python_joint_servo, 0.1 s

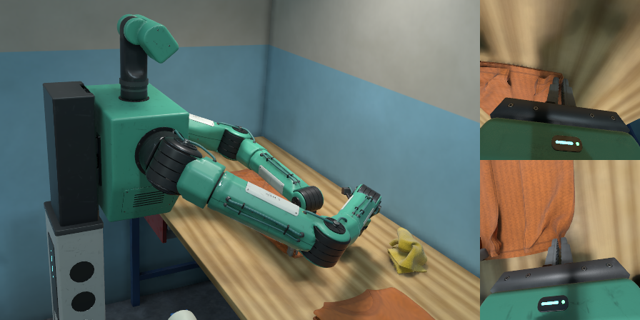R joints 63 37 -73 77 89 -72 -57, 675 -181 818, 0 41 -91, 100 1 0, 6. L joints 72 -14 -95 69 71 -97 -6, 498 -177 818, 4 26 -97, -100 2 -3, 7. Torso joints 630. Base. Camera -369 -1374 1696, 45 81 -37, 89 -46 6
right.servo_j([1.100, 0.641, -1.265, 1.336, 1.561, -1.248, -1.001])
right.gripper.move(0.006)
left.servo_j([1.260, -0.243, -1.665, 1.204, 1.232, -1.701, -0.110])
left.gripper.move(0.007)
torso.move(0.630)
base.move(0.000, 0.000, 0.000)

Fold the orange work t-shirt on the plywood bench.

right.servo_j([1.143, 0.635, -1.304, 1.363, 1.550, -1.263, -0.946])
right.gripper.move(0.007)
left.servo_j([1.273, -0.187, -1.629, 1.278, 1.249, -1.697, -0.094])
left.gripper.move(0.008)
torso.move(0.628)
